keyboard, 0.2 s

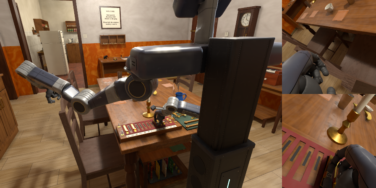R 99 581 928, -15 99 1, -24 -5 97, 2, tips 19 34 106, 20 56 108, 7 45 63, -10 43 56, -22 42 51. L -487 362 827, 1 100 0, -16 0 -99, 13, tips 17 -27 107, 17 -67 108, 6 -43 74, -10 -40 66, -21 -39 60. Base. Camera 1375, -1 36 93, 100 1 0

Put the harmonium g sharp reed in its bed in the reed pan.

R> f3 s1 i2 l6 x2
